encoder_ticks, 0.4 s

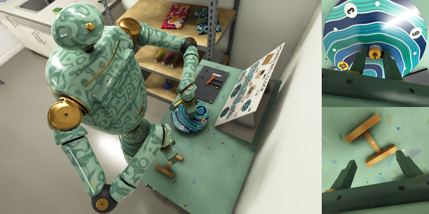R joints 50 38 -61 123 111 -136 62, 354 -156 98, -2 -1 -100, -87 50 1, 80. L joints 61 30 -79 113 99 -116 157, 371 97 61, 1 0 -100, -64 76 0, 33. Torso joints 395. Base. Camera 571 -381 903, -35 46 -82, 91 38 -18
2616,2480,1355,3447,3316,506,2758,80,2740,2392,1147,3331,3173,731,3836,33,395,0,0,2048

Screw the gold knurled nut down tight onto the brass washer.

2617,2480,1355,3447,3316,506,2758,80,2746,2392,1141,3330,3175,736,3897,0,395,0,0,2048
